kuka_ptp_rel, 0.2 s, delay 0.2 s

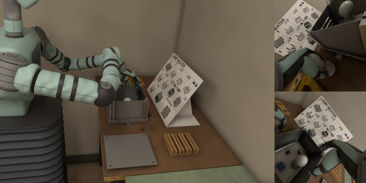R joints 76 23 -60 96 75 -110 107, 501 48 179, 0 0 -100, 99 14 0, 66, tips 13 0 104, 20 79 106, 6 79 105. L joints 24 40 -13 102 69 -85 27, 510 270 56, 0 0 -100, -92 40 0, 28, tips 13 -18 104, 20 -59 105, 5 -58 105. Torso joints 301. Base. Camera 287 -994 708, 22 86 -46, 98 -20 8

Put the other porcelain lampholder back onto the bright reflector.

R: PTP_REL {A1 -0.15, A2 0.45, A3 0.08, A4 0.36, A5 0.10, A6 0.01, A7 -0.14}
R: GRIP(65.8)
L: PTP_REL {A1 4.34, A2 3.90, A3 0.53, A4 2.26, A5 6.86, A6 -5.50, A7 5.62}
L: GRIP(12.9)
L: SET_thumb({thumb_x 0.1, thumb_y -3.1, thumb_z -1.0})
L: SET_index({index_x 0.0, index_y 2.0, index_z -1.0})
L: SET_middle({middle_x 0.0, middle_y 1.0, middle_z -1.0})
